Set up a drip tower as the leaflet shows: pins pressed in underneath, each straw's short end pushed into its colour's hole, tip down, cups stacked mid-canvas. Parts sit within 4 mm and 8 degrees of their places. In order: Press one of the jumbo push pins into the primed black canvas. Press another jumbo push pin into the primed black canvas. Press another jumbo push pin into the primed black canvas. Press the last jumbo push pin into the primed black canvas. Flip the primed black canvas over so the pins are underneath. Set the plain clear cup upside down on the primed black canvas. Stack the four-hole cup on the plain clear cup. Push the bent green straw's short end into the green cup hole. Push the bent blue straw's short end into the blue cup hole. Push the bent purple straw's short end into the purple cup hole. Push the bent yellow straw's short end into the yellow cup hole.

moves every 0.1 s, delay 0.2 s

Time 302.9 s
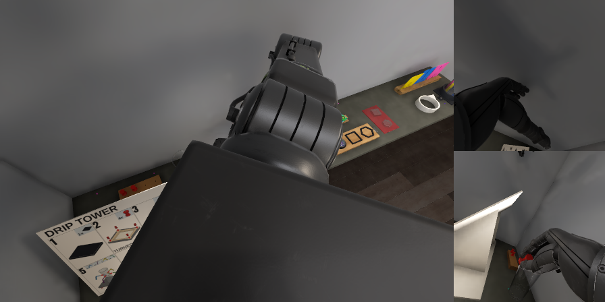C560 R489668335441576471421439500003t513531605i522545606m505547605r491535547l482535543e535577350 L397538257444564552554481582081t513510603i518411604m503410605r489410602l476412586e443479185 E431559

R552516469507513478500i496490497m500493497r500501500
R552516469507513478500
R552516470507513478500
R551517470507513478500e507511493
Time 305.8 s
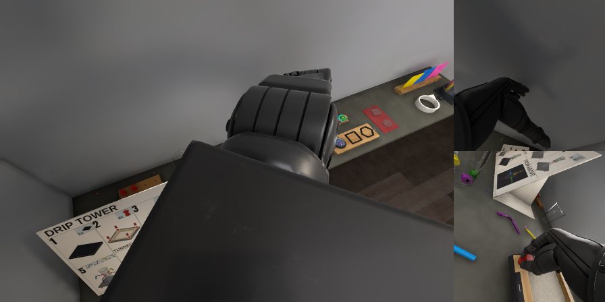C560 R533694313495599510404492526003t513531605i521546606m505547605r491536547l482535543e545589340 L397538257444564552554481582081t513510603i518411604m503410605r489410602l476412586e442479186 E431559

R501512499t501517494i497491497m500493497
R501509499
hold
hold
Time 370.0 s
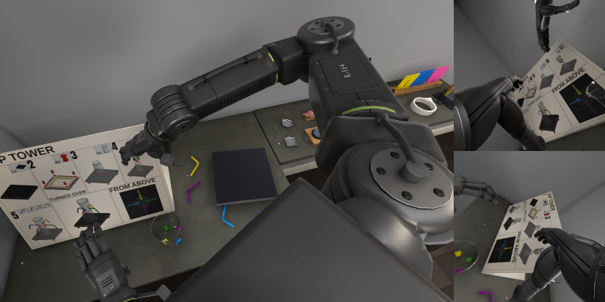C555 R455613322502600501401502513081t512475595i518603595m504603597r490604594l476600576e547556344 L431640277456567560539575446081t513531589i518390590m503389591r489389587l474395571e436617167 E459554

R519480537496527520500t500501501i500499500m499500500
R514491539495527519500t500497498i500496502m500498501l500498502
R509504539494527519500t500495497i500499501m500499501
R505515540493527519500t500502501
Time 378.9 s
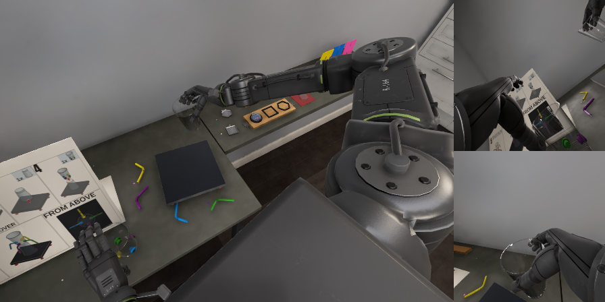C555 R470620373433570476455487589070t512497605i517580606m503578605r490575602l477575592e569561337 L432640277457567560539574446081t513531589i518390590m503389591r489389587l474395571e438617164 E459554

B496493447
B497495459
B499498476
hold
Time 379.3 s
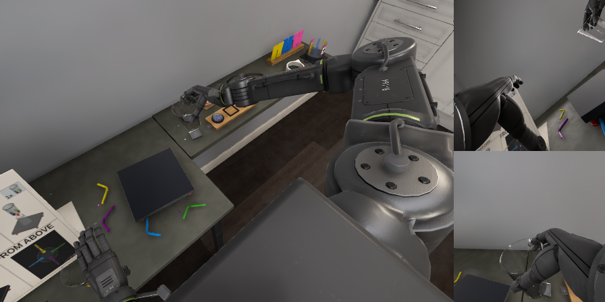C555 R469620374432570476456487589070t512497605i517580606m503578605r490575602l477575592e568561337 L431640277456567560539575446081t513531589i518390590m503389591r489389587l474395571e435617165 E459554

hold
hold
R501499499
hold
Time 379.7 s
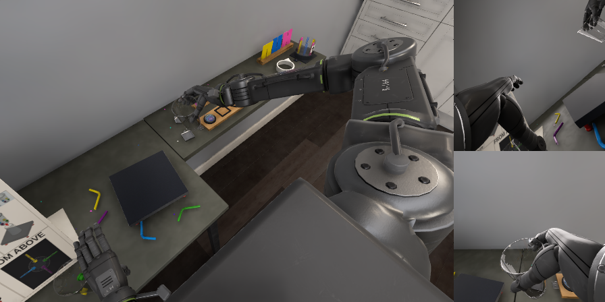C555 R469620374432570477455487589070t512497605i517580606m503578605r490575602l477575592e570561336 L431640277456567560539574446081t513531589i518390590m503389591r489389587l474395571e435617167 E459554

hold
hold
hold
R493500482494505496500 L508497502504506507500t500495505i500505504m500505504r500505504l502505505
R486502465488509491500 L516494505507511514500t500490508i500511508m500511508r500510508l502509510
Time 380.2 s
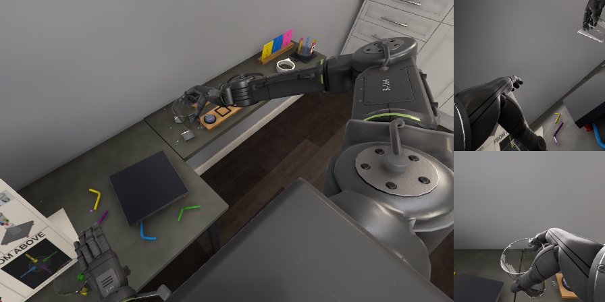C555 R469620374432570477456487589070t512497605i517580606m503578605r490575602l477575592e570561336 L431640277456567560539575446081t513531589i518390590m503389591r489389587l474395571e435617167 E459554

R477502450484512485500 L522492507509515519500t500489509i500512509m500512509r500511509l502511510
R471501445483511481500 L522492508510516520500t500492506i500511508m500512508r500511508l500511509
R464498445483509478500 L522492509510517520500i500511507m500512507r500512507l500509507
R460496447484507477500e438480519 L522492509510517520500t500497502i500511506m500511505r500511505l500505503
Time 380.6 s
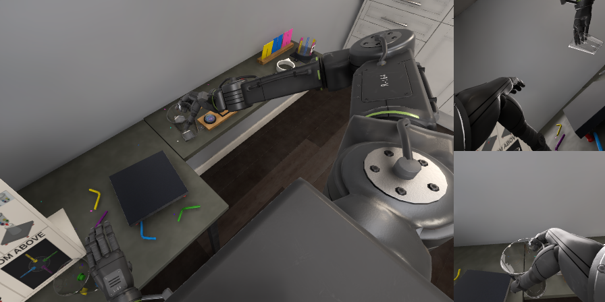C555 R465621364436572474463501593070t512497605i517580606m503578605r490575602l477575592e567557338 L435638279455556569523582448081t513523596i518399597m503399598r489398594l476404580e433617167 E459554

R457495448485505476500e428479516 L522492509510516520500t500495502i500506503m500505502r500505503l500503502
R456495449485504475500e419479509 L522492509510516520500t500494504i500504502m500503501r500503501
R459498450483502474500e419483502 L522492509510517520500t500492504r500502501
R464502452480499474500e426492496 L521492510510517520500t500494501i500506502m500504501
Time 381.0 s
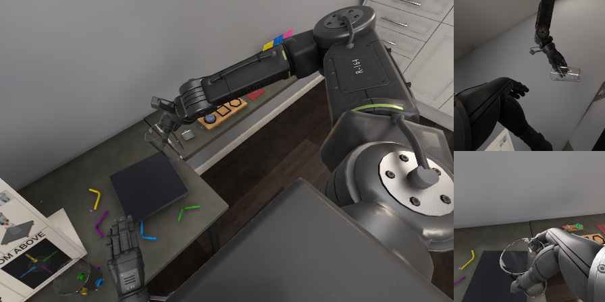C555 R452620346454581465477528593070t512497605i517580606m503578605r490575602l477575592e548551344 L444634283458536583491590457081t513517600i518411604m503411605r489410602l477413586e428617172 E459554

R472507456478497476500e437502492 L518493516509515518500t500501499i500501500m500501500r500501500
R480512460477495478500e445512489 L514494522507513516500t500497501i500502501m500501500
R487514465477494480500e455517488 L507497526505509511500t500486503i500506501m500503500
R491514470478494482500 L500499526t500472504i500512502m500507500
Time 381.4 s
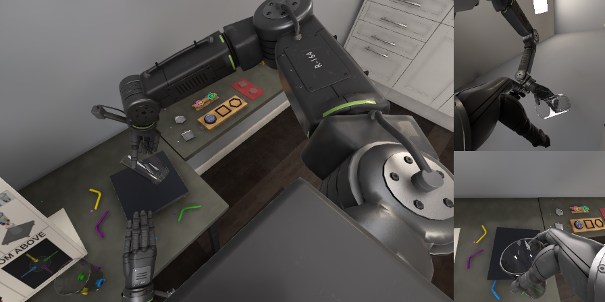C555 R440622329480582446490553584070t512497605i517580606m503578605r490575602l477575592e522548344 L452632288469516594463589472081t513509603i518415606m503414605r489412602l476413586e423617179 E459554

R494508479485496489500 L498500518t500504499i500496499m500498500
Rt501504500i500499500 Lt500510498i500493498m500497500r500502500l500501501
R500500496498499499500 Lt500515498i500490498m500495500r501500500l501500500
L501499499r500499500l500499500
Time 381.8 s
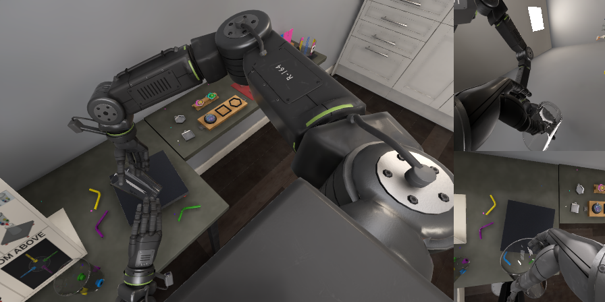C555 R436625317501567426500574567070t512497605i517580606m503578605r490575602l477575592e508553340 L453630296475509596452586479061t513494606i518422607m503417605r489412602l476413586e420617188 E459554

Rt500505500i500498500m500495500r500499500l500499500 Lr500499500
L499499501
Rt499506501i500497500m500495500r500498500 L496500508499500499500
L493500516499501499500
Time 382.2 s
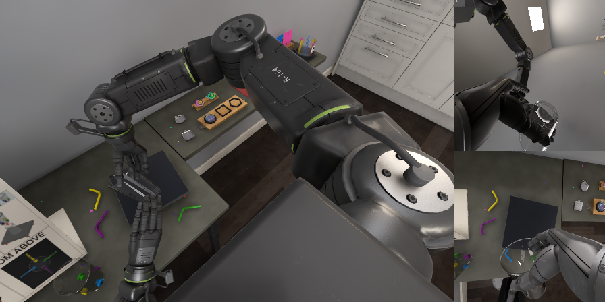C555 R436626316502566425500575566068t513498605i517580606m503577605r490575602l477575592e507554339 L453630297475509596452586479081t513508604i518412605m503413605r490412602l477414587e420617188 E459554

Rm500494500r500498500l499502499 L492501520499501499500
L493501520499501499500
L495501518
L496501516
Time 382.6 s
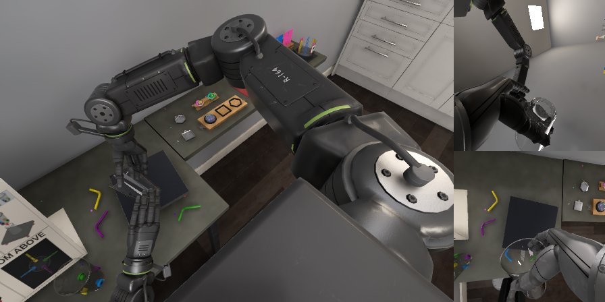C555 R436626316502566425500575566067t513498605i517578605m503577605r490573602l478571593e507554339 L451631302476511597453586479081t513508604i518412605m503413605r490412602l477414587e419617192 E459554

L498501511
hold
hold
Lt500495501i500504501m500502500r500503500l500503501
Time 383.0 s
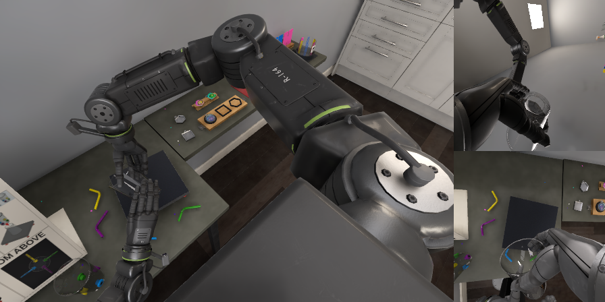C555 R436626316502566425500575566067t513498605i517578605m503576605r490572602l478571593e507554339 L449631308477511597454586479081t513508604i518412605m503413605r490412602l477414587e419618197 E459554

Lt500493501i500506501m500505500r500505500l500504502
Li500506501r500505500l500505502
Lt500496500i500504500m500505500r500506500l500505502
Lt500497500i500503500m500505500r500506500l500506502
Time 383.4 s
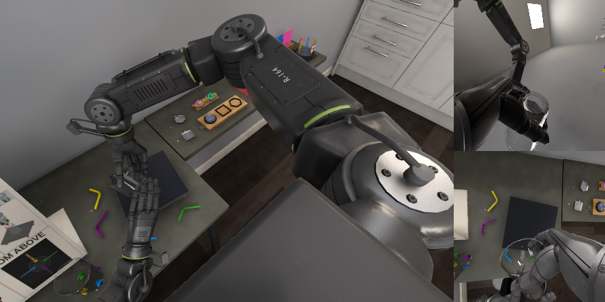C555 R436626316502566425500575566067t513498605i517578605m503576606r490572602l478571593e507554339 L449631308476511597454586478077t513504605i518416606m503415605r490415602l477418589e419618197 E459554

Lt500497500i500503500m500505500r500506500l499505501
Lt500497500i500503500m500505500r500506500l499504500
Lt500497500i500503500m500505500r500505500l499501499
Lt500497500i500503500m500505500r500505500l499499499
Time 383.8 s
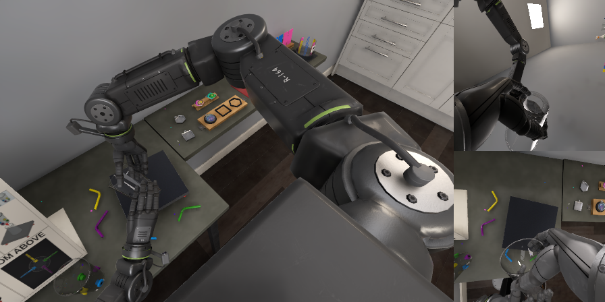C555 R436626316502566425500575566067t513498605i517578605m503576605r490572602l477572593e507554339 L449631308476512597454586478066t513500605i518421606m503421605r490422602l478428592e419618197 E459554

Lt500497500i500503500m500505500r500505500l499498498
Lt500497500i500503500m500505500r500505500
Lt500501500i500503500m500500499r500501500
Li500503500m500499500l500502499
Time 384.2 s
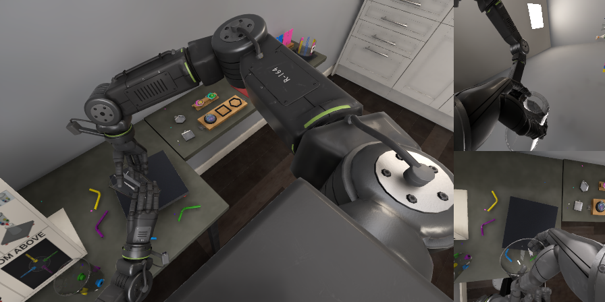C555 R436626316502566425500575566067t513498605i517578605m503576606r490572602l477572593e507554339 L449631308476512597454586478058t513497605i517425606m503427605r490428602l477431593e419618197 E459554

Li500503500r500499500l500505500
Lt500501500i500503500l500506500
Li500503500l500506500
Li500503500l500506500
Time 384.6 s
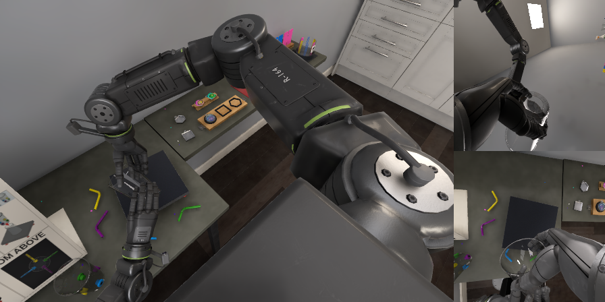C555 R436626316502566425500575566067t513498605i517578605m503576606r490572602l477572592e507554339 L449631308476511597454586478058t513498605i517429606m503426605r490428602l477432591e419618197 E459554

Lt500501500i500504500l500505500
Lt500498500i500500499m500501500l500493500
Lt500493500i500502499m500502499r500501500
Lm500502500l500493500
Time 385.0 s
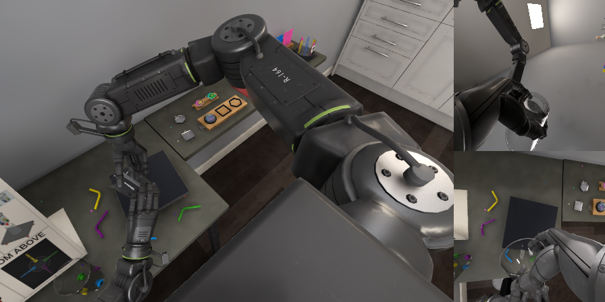C555 R436626316502566425500575566067t513498605i517578605m503576606r490572602l477573592e507554339 L449631308476511597454586478057t513499605i517431606m503426605r490428602l477439591e419618197 E459554

Lt500493500i500504500m500503500l500499500
Lt500493500i500506500m500504500l500502500
hold
Lr500502500
Lr500501500
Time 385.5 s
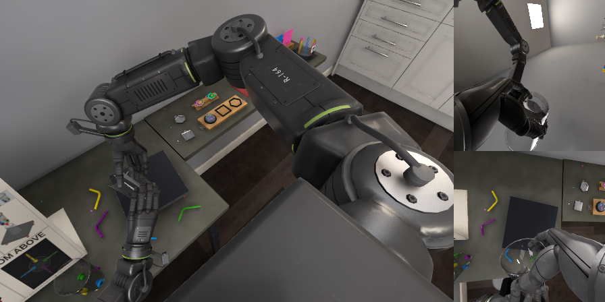C555 R436626316502566425500575566067t513498605i517578605m503577606r490572602l477573592e507554339 L449631308477511597454586479053t513496605i518432605m504428605r490429602l477434592e419618197 E459554

Rt499505501m500496500l499502499 Lt500492500r500501500
Rt500502500i500499500m500499500l500501500 Lt500491500i500506500
Rt500499500i500501500m500501500r500501500 Lm500504500l500501500
Rt500499500i500502500m500501500r500502500
Rt500498500i500503500m500502500r500503500l500502499
Rt500498500i500503500m500502500r500503500l500503499
Rt500495499i500506500m500507500r500507500l500507497
Rt500490496i500510497m500514498r500514499l500514494
Rt500488495i500511495m500515496r500517497l499516492
Rt500492496r500515497
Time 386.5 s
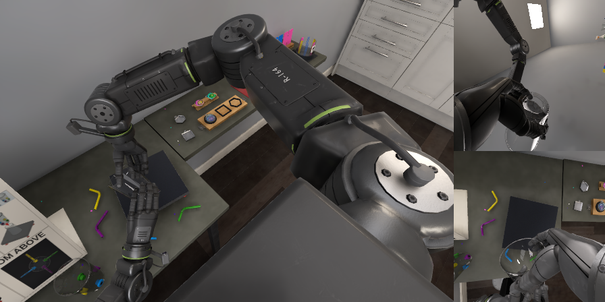C555 R436626316502566425500575566076t512494604i517584605m503581606r490577602l477575592e507554339 L449631308476512597454586478053t513496605i518432606m504429606r490429602l477434592e419618197 E459554

Ri501506497l500505497
Ri501505497l500503498
R500498501l500503497
R496490510e497495499
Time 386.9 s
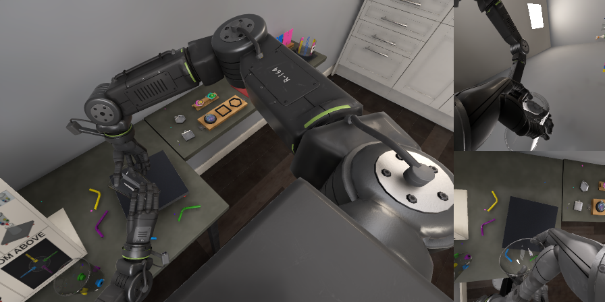C555 R436626316502566425500575566081t513483600i517592603m503595602r490596599l477590584e507554339 L449631308476512597454586478052t513496605i518432606m504429606r490429602l477434592e419618197 E459554

R491482520l499503498e491485497
R488477525l499502498e488480495 Le500499501
R489477523e487479494 L499499500500500498500
R495482514501500501500 L496499506497498490500
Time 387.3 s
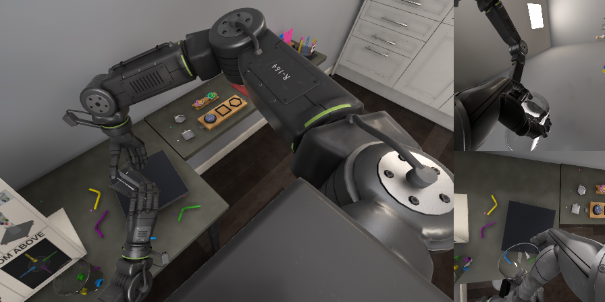C555 R434622321502566425500575566081t513483600i518592603m503595602r490596599l477592583e506552339 L449631308476512596454586478052t513496605i518432606m504429606r490429602l477434592e419618197 E459554

R503486506503500502500 L492498513495497480500
R509489501504501503500 L490498517493496473500
R512489499504501504500 L489498519492495471500
R513487498505501504500 L489498519492495470500
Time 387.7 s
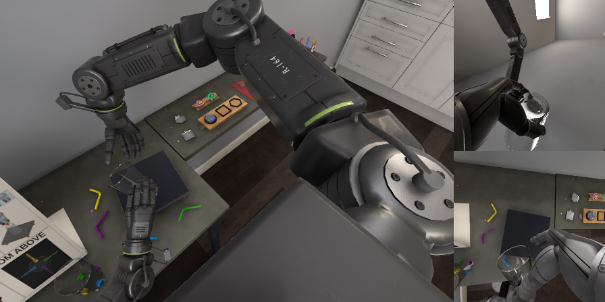C555 R433616326502567426499574567081t513483600i518593603m503595602r490596599l476593582e505546338 L447632311477519595468591474052t513496605i518432606m504429606r490429602l477434592e421619198 E459554

R514486497505500504500i500503498 L488498519492495470500
R514485497506500504500i500503498 L487498518492495470500
R515485497506500505500i500503498 L487498518492495470500
R515484497505501505500 L487498519493495470500
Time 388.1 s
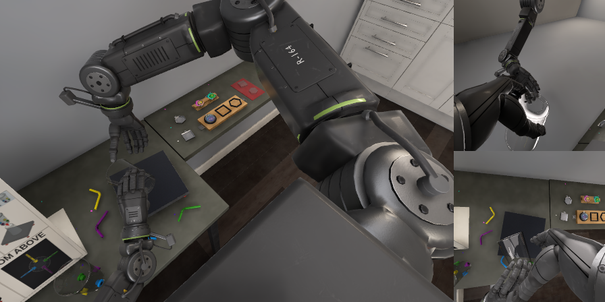C555 R437612325497571430496570572081t513483600i518593603m503595602r490596599l476593581e511541340 L443632318481536591504593464052t513496605i518432606m504429606r490429602l477434592e426621200 E459554

R516484497505501505500 L487499519492494470500
R515485497505501504500 L486499519492494470500
R515485497506500504500 L486499518492495470500
R515485497506500504500 L486499518493495470500
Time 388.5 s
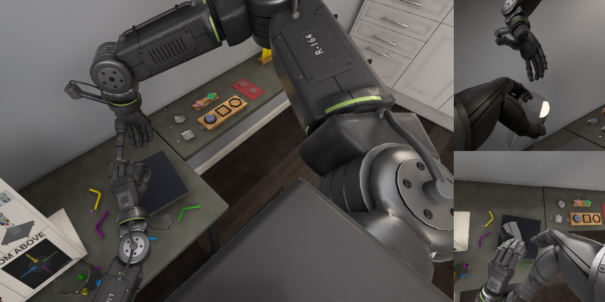C555 R442607325492576435492564576081t513483600i518592603m503595602r490596599l476593581e519536342 L438632325492550586539581457052t513496605i518432606m504429606r490429602l477434592e433624203 E459554

R515485497506500504500 L486498519492495470500
R514485497505500504500 L487499519492495470500
R513486497505500504500 L487499519492495470500
R512488497504501504500 L487500518492495470500e484489526
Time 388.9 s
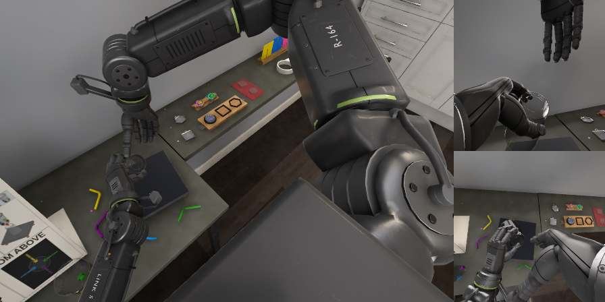C555 R447602325488580441490558581081t513483600i518592603m503595602r490596599l476593581e527532342 L433632332507558581568556454052t513496605i518432606m504429606r490429602l477434592e436624210 E459554

R511489497504501504500 L486500518492495470500
R509490497503500503500 L486504517492496471500
R508491497503500502500 L487507516493496473500
R507492497503500502500i500503498 L491515511495497480500
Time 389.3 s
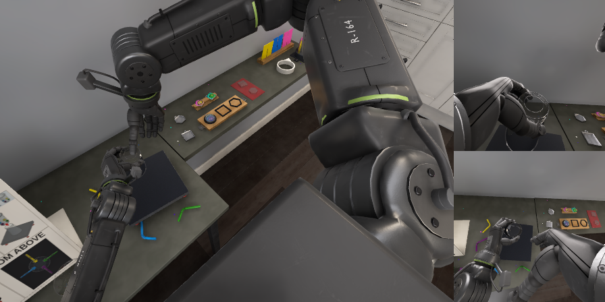C555 R451597324483582446488553584081t513483600i518593603m503595602r490596599l476593581e533530342 L429633339525560576586523455052t513496605i518432606m504429606r490429602l477434592e431620219 E459554

R507493498503500502500i500503498 L495521506497498488500
Ri500503498 L498517501
L500509499
hold
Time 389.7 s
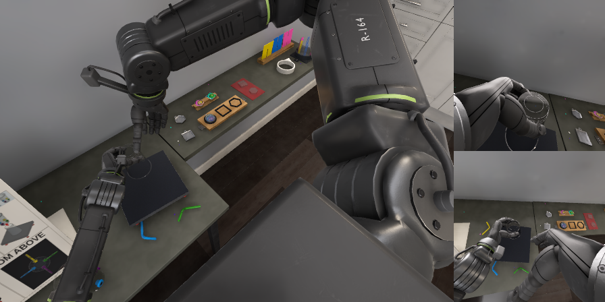C555 R453595324481584449486549586081t513483600i517592603m503595602r490596599l476593581e537529341 L426638343536557574590500457052t513496605i518432606m504429606r490429602l477434592e429617225 E459554

hold
hold
L507492488
L514484477e498506481
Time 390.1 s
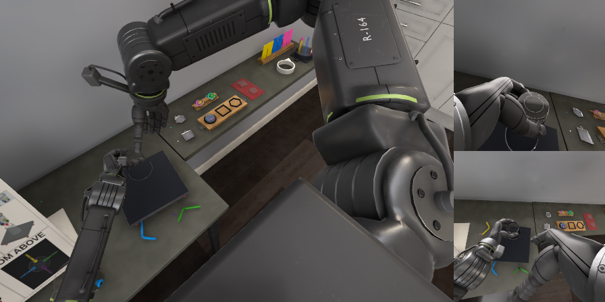C555 R454595324481584449486549586081t513483600i517592603m503595602r490596599l476593581e538528341 L426640343536557574590499457052t513496605i518432606m504429606r490429602l477434592e430618225 E459554

L518483469e499508475
L518488470e501507476
R500499498 L512503479
L506514490
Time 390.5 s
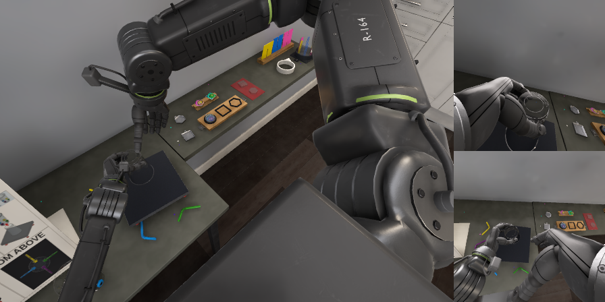C555 R454595324481584449486549586081t513483600i517592603m503595602r490596599l476593581e538528341 L431635336535557574590500457052t513496605i518432606m504429606r490429602l477434592e430620220 E459554

L502515497
L501508499
hold
Ri500503498
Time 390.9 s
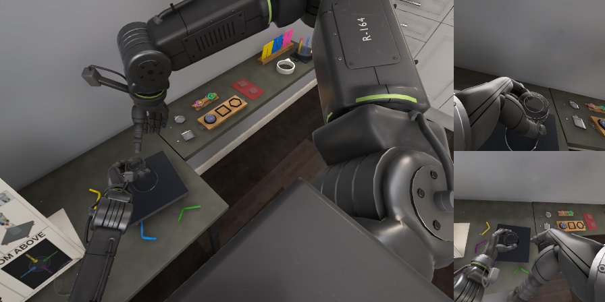C555 R454595324481584449486549586081t513483600i517592603m503595602r490596599l476593581e538528342 L433639333536557574590499457052t513496605i518432606m504429606r490429602l477434592e432621215 E459554

Ri500503498
Ri500503498 L500500499
L499504500499500499500
L498507501
L498508501499500498500
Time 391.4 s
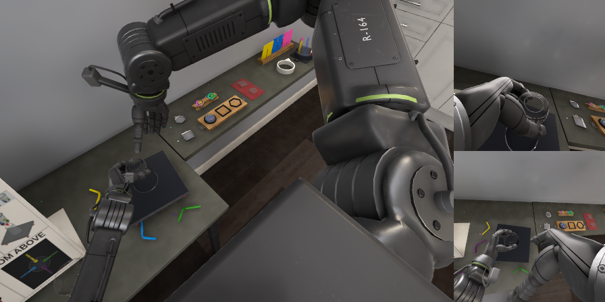C555 R454595324481584449486549586081t513483600i517592603m503595602r490596599l476593581e538528342 L433640333536557574590499457052t513496605i518432606m504429606r490429602l477434592e432622215 E459554

L499508500
L500507499499500499500
L501506499
hold
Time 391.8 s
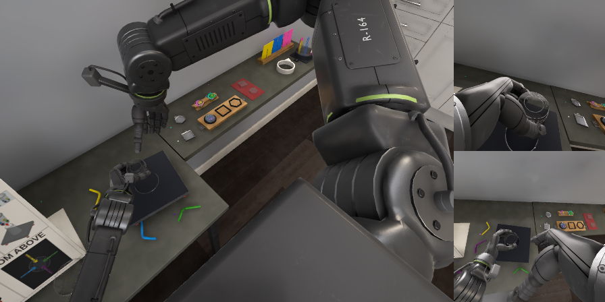C555 R454595324481584449486549586081t513483600i517592603m503595602r490596599l476593581e538528342 L433643333537557573590497457052t513496605i518432606m504429606r490429602l477434592e432622215 E459554

L500501499
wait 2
Lt499495500i500503500m500502500
Lt499500500i499500500m500500501
Lt500501500i500499500m500499500r500499500l500499500
Lt500502500i500498500m500498500r500498500l500498500
Lt500502500i500498500m500497499r500497500l500497500
Lt500502500i500497500m500497500r500496500l500496500
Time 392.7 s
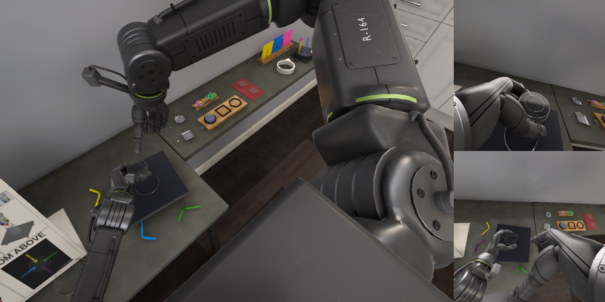C555 R454595324481584449486549586081t513483600i517593603m503595602r490596599l476593581e538528342 L432644333537558573590497457056t514498605i518431606m504428606r490428602l477434592e433622216 E459554

Lt499508500i500488500m500491500r500491500l500488498
Lt499510499i500487500m500488500r500488500l499484496
Lt499507499i500489499r500491500
Ri500503498 Lt500502499i500495499r500495500
L499495496l500498499
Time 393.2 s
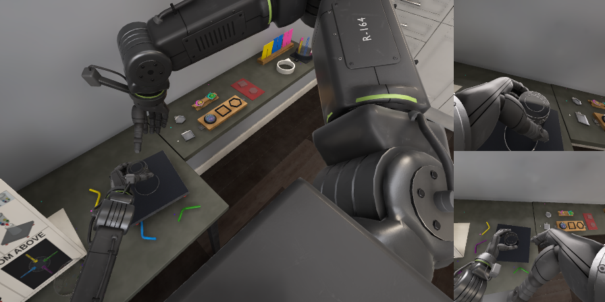C555 R454595324481584449486549586081t513483600i517593603m503595602r490596599l476593581e538528342 L433644333537558573590497457073t513505605i518420606m504419606r489419602l477421590e433622216 E459554

L496487490i500499500
L494480485
L492476482t500500501e484497487
L492475483e483496488
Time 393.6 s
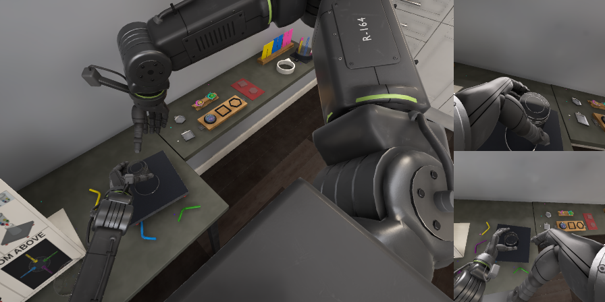C555 R454595324481584449486549586081t513483600i517593603m503595602r490596599l476593581e538528341 L432643332537558573590497457080t513507604i518415605m504414606r489414602l477415587e432622214 E459554

L492477485
L492483480500499500500t500504499i500496499m500496499r500496500l500497498
L490490469500498500500t500509496i500490496m500490497r500490497l500494496
L487496457501497500500t500509496m500491497
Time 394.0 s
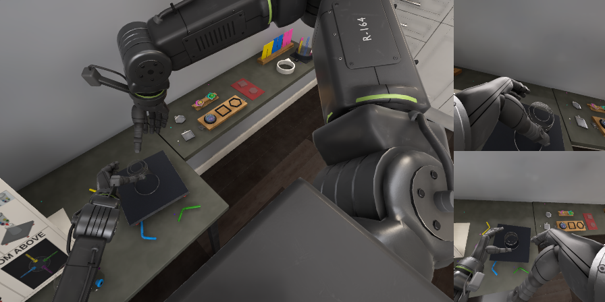C555 R454595324481584449486549586081t513483600i517593603m503595602r490596599l476593581e538528342 L429634327537558573590497457081t513507604i518415605m504414606r489414602l477415587e427620210 E459554

L485498447501496501500t500506497i500495497e492497450
L484499442501496501500e492493444
L485500440501496501500i500496497e494489441
L485501440501496501500e497485440
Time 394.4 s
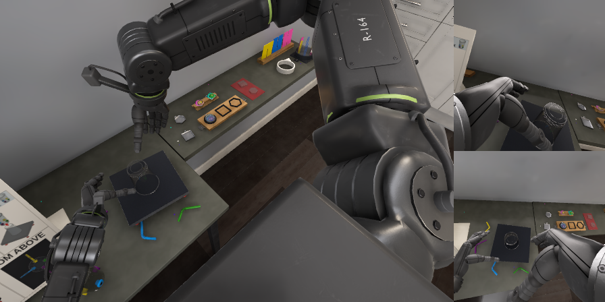C555 R454595324481584449486549586081t513483600i517593603m503595602r490596599l476593581e538528342 L425632313534558574592497460081t513517600i518408603m503405603r489404600l477412585e424620197 E459554

L486502439500496501500e498481439
L486503439500496500500e499476440
L485505440500496500500e501471441
L484507441501496501500e503467443
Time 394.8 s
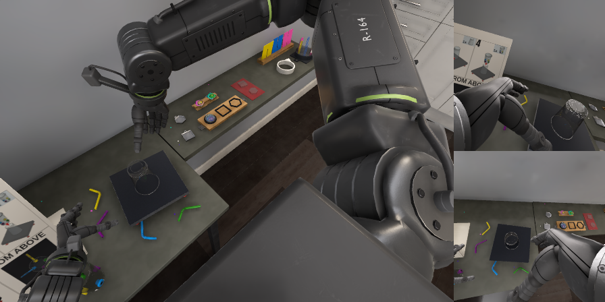C555 R454595324481584449486549586081t513483600i517593603m503595602r490596599l476593581e538529342 L419632292530558576594499465081t513517600i518407603m503404602r489404599l477411585e423616176 E459554

L482510441501497501500e506464446
L481512442500497501500t500499500e510464450
L480514443500497500500e515465456
L481518447500497500500e521472464
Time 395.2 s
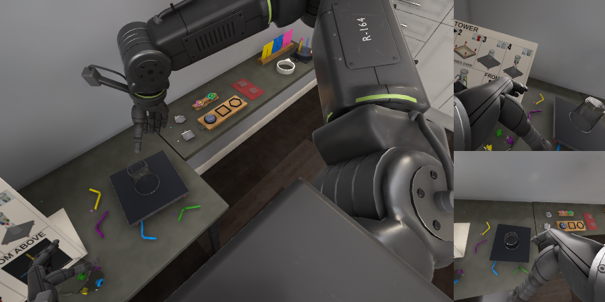C555 R453595324481584449486549586081t513483600i517593603m503595602r490596599l476593581e538529342 L413634271526557578595499469081t513517600i518407603m503404602r489404599l477411585e423604155 E459554

L482523452e526482472
L487525468500498501500l500498498e524496486
L495524492e515511502
L501518507e507517510
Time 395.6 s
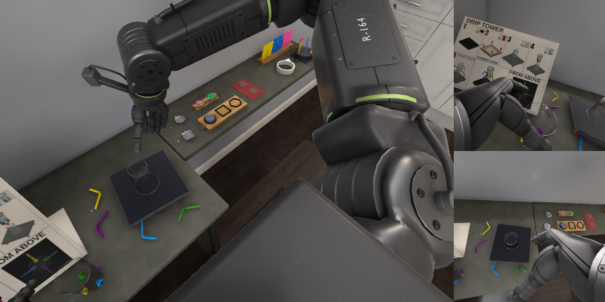C555 R453595324481584449486549586081t513483600i517593602m503595602r490596599l476593581e538529342 L406640253524557579596499472081t513516600i518407603m503404602r489404599l477411585e430594141 E459554

L503510509e502512509
Le500505504
Li500497498
Li500497498
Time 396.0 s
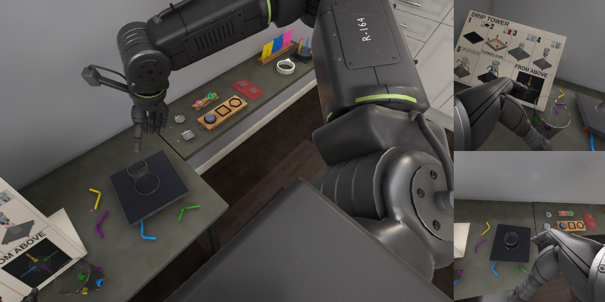C555 R453595324481584449486549586081t513483600i517593602m503595602r490596599l476593581e538529342 L405647252522557579596500473081t513516600i518407603m503404602r489404599l478411585e434598142 E459554

hold
L502503504
L504509513
L506512519
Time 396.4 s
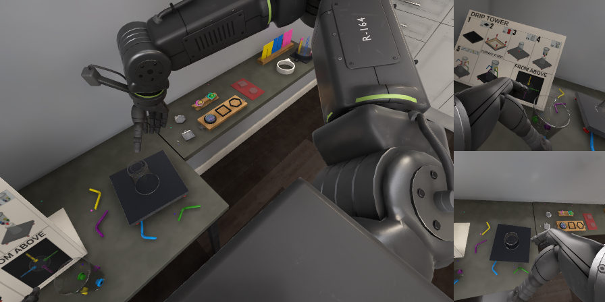C555 R453595324481584449486549586081t513483600i517594602m503595602r490596599l476593581e538529342 L405647252522557579596500473081t513516600i517407603m503404602r489404599l478411585e434598143 E459554

L507513520
L507512517
L506511515
L505510514
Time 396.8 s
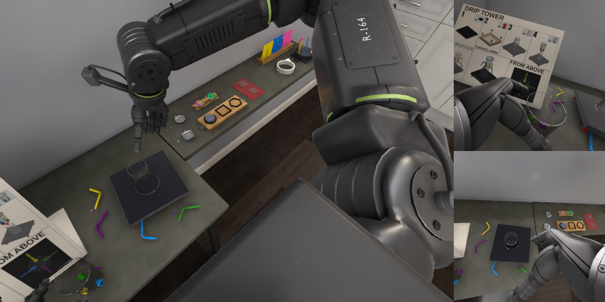C555 R453595324481584449486549586081t513483600i517594602m503595602r490596599l476593581e538529342 L406651258522557579596500473081t513516600i517407603m503404602r489404599l478411585e435603147 E459554

L504509513500499500500
L504507511
L502504506l499498498
Ri500501499
